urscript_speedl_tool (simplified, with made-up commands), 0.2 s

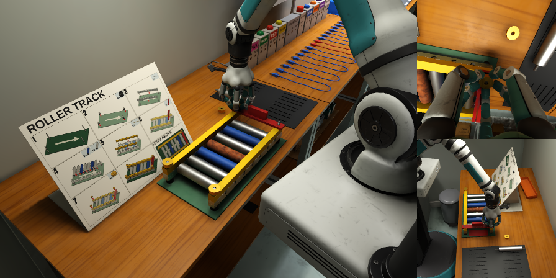R 93 575 905, 1 100 0, 99 -1 17, 23, tips 0 -20 146, 20 -6 146, 11 16 146, -13 14 145, -19 -6 146. Base. Camera 662, -1 63 78, 100 1 0

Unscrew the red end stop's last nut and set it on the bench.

speedl(in_tool([0.001, -0.002, 0.002, 0.01, 0.00, -2.02]), a=5)
rq_move(242)
set_thumb([0.000, 0.000, 0.000])
set_index([-0.005, -0.003, 0.000])
set_middle([0.000, 0.000, 0.000])
set_ring([0.005, 0.006, 0.000])
set_little([0.000, 0.000, 0.000])
set_base([0.000, 0.000, 0.00])
